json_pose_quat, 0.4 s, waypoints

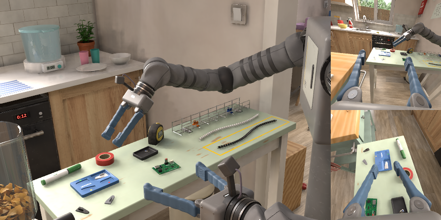R 666 56 120, 46 56 -69, 77 -63 0, 50. L 402 388 198, 78 -62 -7, -62 -78 -5, 124. Camera 268 1028 611, 21 -91 -37, -98 -21 -4
{"right": {"position": [0.666, 0.056, 0.120], "rotation": [0.169, -0.830, -0.393, -0.356], "gripper": 0.050}, "left": {"position": [0.402, 0.388, 0.198], "rotation": [0.209, 0.684, -0.257, 0.650], "gripper": 0.124}}

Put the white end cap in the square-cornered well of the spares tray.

{"done": true}
